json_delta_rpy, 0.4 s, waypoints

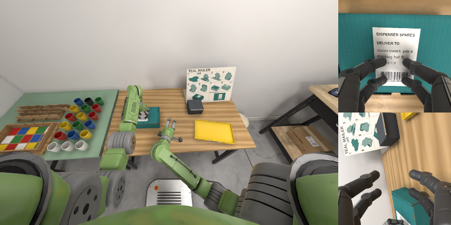R 473 -17 152, 85 -24 -47, -45 13 -88, 50, tips 18 -33 146, 18 33 147, -18 33 147, -18 -33 146. L 588 204 92, 1 0 -100, 3 -100 0, 26, tips 18 21 146, 18 -22 146, -18 -21 147, -18 21 146. Base. Head 0 54. Camera 103 0 812, 58 0 -81, 0 -100 0

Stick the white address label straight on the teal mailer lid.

{"right": {"position": {"x": 1.2, "y": -1.3, "z": 0.3}, "rotation": {"roll": -0.2, "pitch": -0.1, "yaw": -0.2}, "grip": 0.40, "thumb": {"thumb_x": 0.0, "thumb_y": -0.8, "thumb_z": -0.1}, "index": {"index_x": 0.0, "index_y": 0.1, "index_z": -0.1}, "middle": {"middle_x": 0.0, "middle_y": 0.1, "middle_z": -0.1}, "ring": {"ring_x": 0.0, "ring_y": 0.1, "ring_z": -0.1}}, "left": {"position": {"x": -1.2, "y": 0.0, "z": -3.8}, "rotation": {"roll": -0.1, "pitch": 0.6, "yaw": -0.1}, "grip": 0.22, "thumb": {"thumb_x": 0.0, "thumb_y": 3.7, "thumb_z": 0.0}, "index": {"index_x": 0.0, "index_y": -1.1, "index_z": 0.9}, "middle": {"middle_x": 0.0, "middle_y": -2.3, "middle_z": 0.0}, "ring": {"ring_x": 0.0, "ring_y": 2.5, "ring_z": 0.0}}, "base": {"forward": 0.0, "left": -0.1, "turn_left": 0.0}}
